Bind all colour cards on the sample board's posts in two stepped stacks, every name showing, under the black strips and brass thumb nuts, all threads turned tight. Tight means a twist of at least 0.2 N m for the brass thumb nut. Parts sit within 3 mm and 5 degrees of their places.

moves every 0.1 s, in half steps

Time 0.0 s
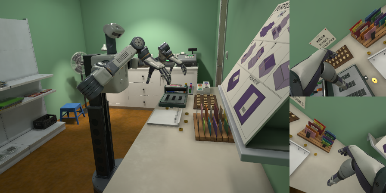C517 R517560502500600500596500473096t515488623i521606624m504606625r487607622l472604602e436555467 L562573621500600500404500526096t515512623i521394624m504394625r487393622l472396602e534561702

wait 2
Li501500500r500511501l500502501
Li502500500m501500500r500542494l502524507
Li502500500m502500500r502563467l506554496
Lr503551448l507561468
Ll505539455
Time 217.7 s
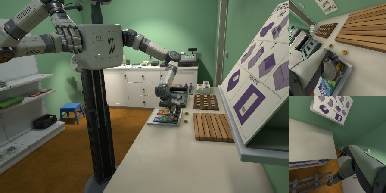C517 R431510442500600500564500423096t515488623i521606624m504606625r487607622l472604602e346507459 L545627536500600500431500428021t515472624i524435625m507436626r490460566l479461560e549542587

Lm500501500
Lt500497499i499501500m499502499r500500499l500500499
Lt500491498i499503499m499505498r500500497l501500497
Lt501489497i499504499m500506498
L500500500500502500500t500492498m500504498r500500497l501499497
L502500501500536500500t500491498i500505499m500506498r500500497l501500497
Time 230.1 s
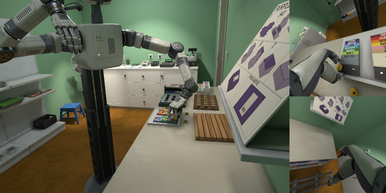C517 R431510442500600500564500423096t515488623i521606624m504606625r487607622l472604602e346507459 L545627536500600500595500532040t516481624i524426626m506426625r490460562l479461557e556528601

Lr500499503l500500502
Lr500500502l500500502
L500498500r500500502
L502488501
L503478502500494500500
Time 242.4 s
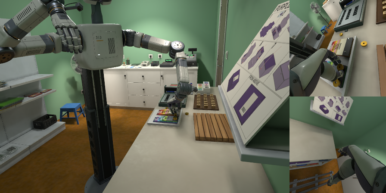C517 R431510442500600500564500423096t515488623i521606624m504606625r487607622l472604602e346507459 L549625549501600501554500416026t516474624i523433625m505432625r490457556l478458551e555525585

L500494500498380499500m500498500
L502498501498380499500t499501500i500499500r500502504l500500503
L502500501499382502500m501500500r500501504l501502505
L502502501499382502500r500502507l501503504e506494587
L502500501498380499500m501499500l500502504
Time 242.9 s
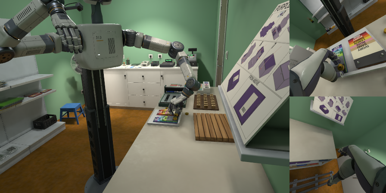C517 R431510442500600500564500423096t515488623i521606624m504606625r487607622l472604602e346507459 L549625548500600501600500506029t516476624i523431625m506431625r490459562l479461556e557527603

L502500501498380499500r500501505l500500503
L500500500498382499500r500500502l500500503
L499500502498380499500r500500502
L499500502498388499500
L498500503498420499500
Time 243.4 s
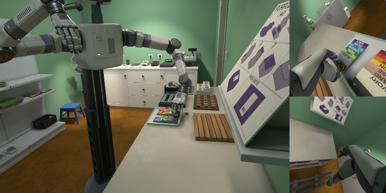C517 R431510442500600500564500423096t515488623i521606624m504606625r487607622l472604602e346507459 L549625549499600501548499588030t516476624i523431625m507430625r490460566l478461559e555522625

L497498501497456501500
L498498499498476499500
L498500499498480499500
L498502499500480500500
L499502502500480500500
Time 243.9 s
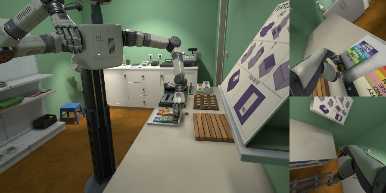C517 R431510442500600500564500423096t515488623i521606624m504606625r487607622l472604602e346507459 L549625549499600500526500596030t516476624i523431625m507430625r490460566l478461559e555518628

L500500500501482498500
L500500500500482500500
L498500496500480500500
L498500499500480500500
L502496497498480499500e510468462
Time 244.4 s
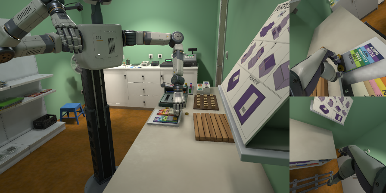C517 R431510442500600500564500423096t515488623i521606624m504606625r487607622l472604602e346507459 L549624548499600500510500600030t516476624i523431625m507430625r490460566l478461559e559510618

L503500502500476500500e502494494
L500502504502466501500e500500504
L500502504502454501500e500502500
L500502504500448500500e499508502
L499502502501448498500e496520510
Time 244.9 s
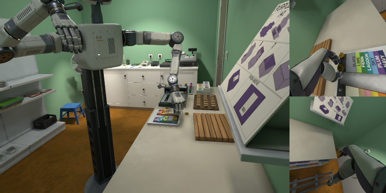C517 R431510442500600500564500423096t515488623i521606624m504606625r487607622l472604602e346507459 L549625549500600499474501597030t516476624i523431625m507430625r490460566l478461559e559509618

L499500497500432500500e492538521
L499500497500406500500e486564526
L501500503500388500500e484578511
L498500506502382501500
L499500502500380500500
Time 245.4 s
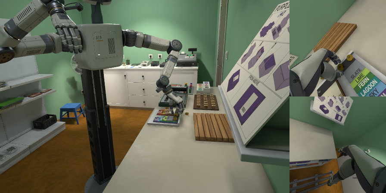C517 R431510442500600500564500423096t515488623i521606624m504606625r487607622l472604602e346507459 L549625549499600500409499542030t516476624i523431625m507430625r490460566l478461559e556524620

L500502496501380498500e492556424
L500506496501380498500
L500506496501380498500e484550425
L501508498501380498500
L502506497499382497500e481542445
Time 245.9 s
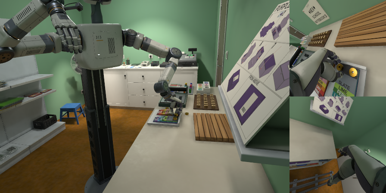C517 R431510442500600500564500423096t515488623i521606624m504606625r487607622l472604602e346506459 L549626549500600500419500442030t516476624i523431625m507430625r490460566l478461559e553537603

L499506497501408498500
L499502497500456500500
hold
L502500501500500500500
hold
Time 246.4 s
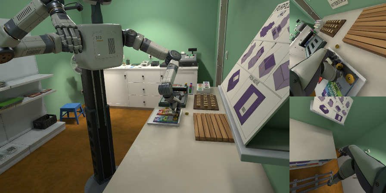C517 R431510442500600500564500423096t515488623i521606624m504606625r487607622l472604602e346507459 L548627549500600500440500420030t516476624i523431625m507430625r490460566l478461559e551541598

hold
L501500498t499495500i500505500m500505500
hold
Lt500495500i500505500
Lt500499500i500501500m499500500
Lt501496499i500502499m500501499r500500499
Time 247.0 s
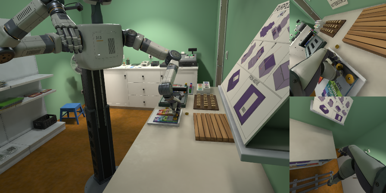C517 R431510442500600500564500423096t515488623i521606624m504606625r487607622l472604602e346507459 L549627549500600500440500420022t515471625i523435626m506435625r490460566l478461559e551541598

Lt501495498m500502499r500500497l501500497
L500500500500510500500i500503499
L502500501500550500500t500495499i500504500m500502500r500500497
L503500499498592499500t500494499i499504499m500503500r500500497l500500498e517468532
L502500501498616499500t500492498m500503499l500500498
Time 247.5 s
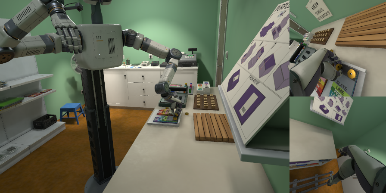C517 R431510441500600500564500423096t515488623i521606624m504606625r487607622l472604602e346507459 L549627548500600499412500452019t516470624i523437625m506436625r490460561l479461555e552538601

L501500503500620500500t499491498i499503499m500504499r500500497l500499498
L501500503500620500500t499489497m500504498r500500497l501499498e517448566
L501500503500618500500t499488497i500504499m500505498l501499498
L503500502500620500500t499487496i500505499r500499498l500499498
L503500502500622500500e505444570
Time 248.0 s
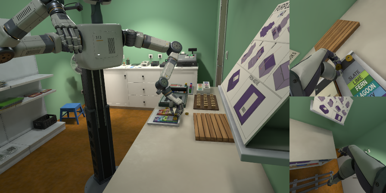C517 R431510442500600500564500423096t515488623i521606624m504606625r487607622l472604602e346507459 L548627549500600500415499553017t516470624i524438625m507436625r490460558l479459552e556527617

L503500502498620499500i499504499r499499498l500499499
L504500500499620502500t498487496r499499499l500499499
L504500500499620502500
L504500498497620501500
L505498496497620501500m499506498r500498499
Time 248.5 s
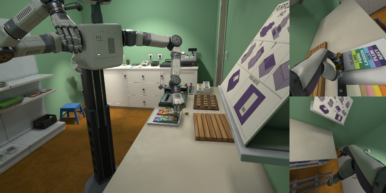C517 R431510442500600500564500423096t515488623i521606624m504606625r487607622l472604602e346507459 L548627549500600500503500600017t516469624i523438625m507436625r490459557l478458551e557515624

L506498494500620500500e515482436
L504498493500622500500e507508448
L503498495500620500500t498487496i500503499m500504498e500536460
L503500495500618500500t497487496
L503500495502618501500
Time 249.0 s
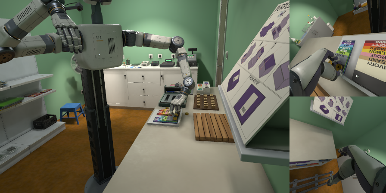C517 R431510442500600500564500423096t515488623i521606624m504606625r487607622l472604602e346507459 L549627549500600500589500546017t516469624i524438625m506436624r490457556l478458551e559518611

L502498494502620501500m500505498
L500498493500620500500
L497498493500622500500e487518413
L497498493501620498500
L496500495501620498500
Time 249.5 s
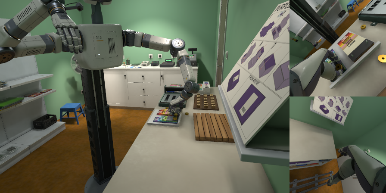C517 R432510442500600500564500423096t515488623i521606624m504606625r487607622l472604602e346507459 L549627549501600500584499446017t515469624i524438625m506436624r490457556l478458551e557522589

L496498495500620500500e486506441
L495498497502620501500
L495500497503620499500e489506472
L494500498501620498500e494504484
L494500498500608500500e498504496
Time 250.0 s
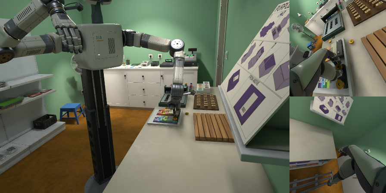C517 R431510441500600500564500423096t515488623i521606624m504606625r487607622l472604602e346507459 L549627549501600500495500400018t515469624i524438625m506436624r490457556l478458551e554522580

L496498500500568500500
L494498501500526500500
hold
hold
L494498501502492501500t498489497m500506498
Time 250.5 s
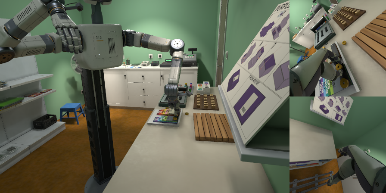C517 R432510441500600500564500423096t515488623i521606624m504606625r487607622l472604602e346507459 L549627548500600499475500403018t515469624i524438625m506436625r490457556l478458551e554522579

L494496501500454500500t499495499i500502500m500503499
L494494501500410500500t500501500i500499500m500499500
L496492500500384500500t500502500i500497500m500498500
L498490499500380500500t500504500i500496500m500496500
L500492500500380500500m500497500
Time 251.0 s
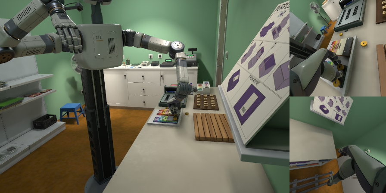C517 R431510442500600500564500423096t515488623i521606624m504606625r487607622l472604602e346507459 L548625549501600501554500416025t515473624i524434625m506433625r490457556l478458551e555526585

L500496500499378502500i500498500
L501498498499380502500i500498500m500499500r500500503l500500503
L503500499498380499500t500501500i500498500r500501504l501502505e510498577
L502500501498380499500r500502507l501503504
L502500501498380499500t500501500i500499500m500499500r500501504l501502504
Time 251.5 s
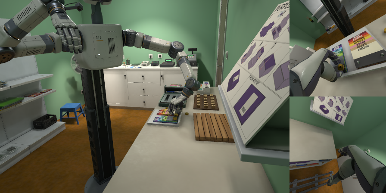C517 R431510442500600500564500423096t515488623i521606624m504606625r487607622l472604602e346507459 L549625548500600501600499506029t515475624i524431625m506431625r490459562l479460556e557526603

L501500503499380502500r500500503l500500503
L500500500497382501500r500500502l500500503
L500500500498382499500r500500502
L500500500498388499500
L499498502497420501500r500501501
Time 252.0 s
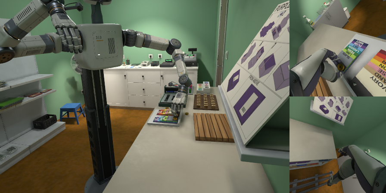C517 R431510442500600500564500423096t515488623i521606624m504606625r487607622l472604602e346507459 L549625549499600501548499588030t515475624i524431625m506431625r490459565l479461559e555522625

L497498501497454501500r500501501
L499498497498476499500
L499502497500480500500e505482496
L500502500501480498500r500500501
L499500502501480498500
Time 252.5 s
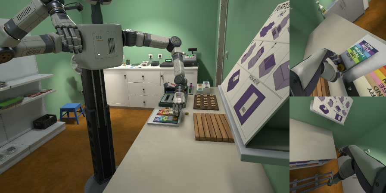C517 R431510442500600500564500423096t515488623i521606624m504606625r487607622l472604602e346507459 L549625549500600500527500596030t515475624i524431625m506431625r490460566l479461559e556518627

L498500499500480500500
L500500500500480500500
L497500498500482500500
L498500499500482500500
L500500500500480500500e509472463
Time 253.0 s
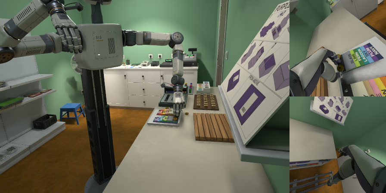C517 R431510442500600500564500423096t515488623i521606624m504606625r487607622l472604602e346507459 L548625548499600500510500600030t515475624i524431625m506431625r490460566l479461559e559510619

L504498500500478500500e503488488
L502500501500468500500e500500500
L501502503500458500500e500502500
L500502504501452498500e499508502
L499500502500452500500e497514508
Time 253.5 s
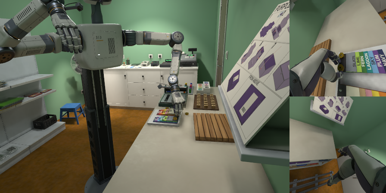C517 R431510442500600500564500423096t515488623i521606624m504606625r487607622l472604602e346507459 L549625549500600500477500597030t515475624i524431625m506431625r490460566l479461559e559509618

L498500499500444500500e495526516
L499500497500418500500e489550524
L500500500500394500500e483576520
L500500504500384500500
L501500503500380500500
